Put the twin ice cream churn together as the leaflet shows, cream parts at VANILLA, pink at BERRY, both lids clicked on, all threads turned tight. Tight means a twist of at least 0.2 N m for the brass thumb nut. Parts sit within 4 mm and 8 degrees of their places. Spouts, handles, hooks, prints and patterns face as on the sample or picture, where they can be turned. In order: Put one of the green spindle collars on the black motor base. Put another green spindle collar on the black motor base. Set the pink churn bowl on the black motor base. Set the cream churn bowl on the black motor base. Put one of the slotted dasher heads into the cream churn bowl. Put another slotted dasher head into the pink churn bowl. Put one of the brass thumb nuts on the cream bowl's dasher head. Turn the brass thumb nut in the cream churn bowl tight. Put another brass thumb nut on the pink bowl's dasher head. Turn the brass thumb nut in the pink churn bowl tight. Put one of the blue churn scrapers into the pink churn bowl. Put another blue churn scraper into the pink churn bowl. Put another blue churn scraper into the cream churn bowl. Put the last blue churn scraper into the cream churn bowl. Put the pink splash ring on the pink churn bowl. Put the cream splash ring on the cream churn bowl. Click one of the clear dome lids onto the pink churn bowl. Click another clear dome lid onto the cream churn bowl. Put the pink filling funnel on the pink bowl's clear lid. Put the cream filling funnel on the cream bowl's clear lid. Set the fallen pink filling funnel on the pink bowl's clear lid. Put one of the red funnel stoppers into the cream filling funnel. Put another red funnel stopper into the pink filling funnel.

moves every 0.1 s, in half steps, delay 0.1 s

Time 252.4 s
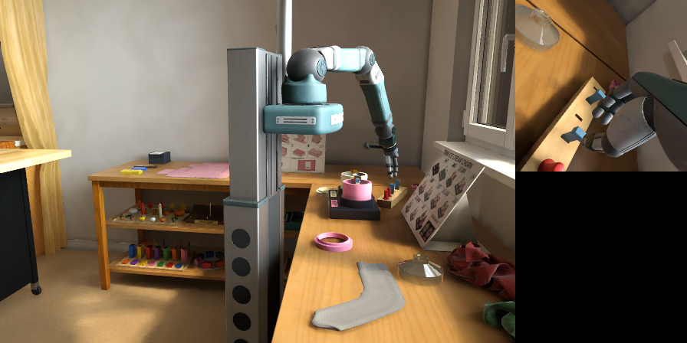C511 R649587685511599494553500585026t515527624i521567625m504567625e593470616

R504528498
R504536498
R504536498
R503530497
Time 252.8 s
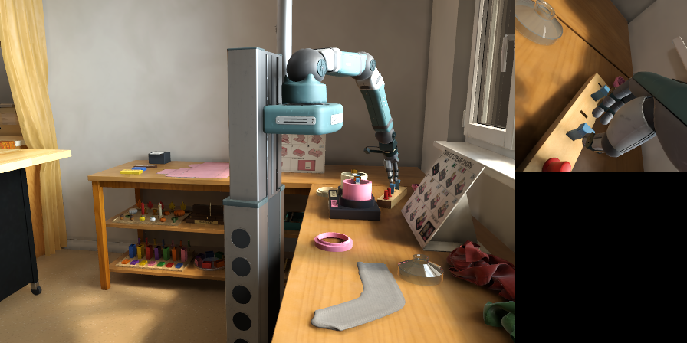C511 R650594685511599493553500585026t515527624i521567625m504567625e593477617

R501526499
R501516499
hold
hold
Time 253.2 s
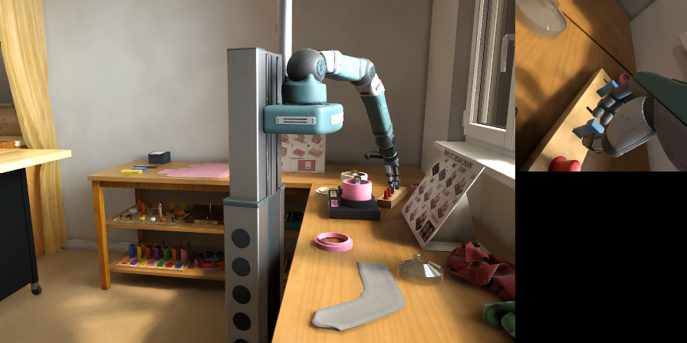C511 R651598684511599493553500585026t515527624i521567625m504567625e593480617

hold
Rt500505500i500495500m500495500
hold
Rt500505500i500494500m500495500
Rt500505500i500494500m500495500
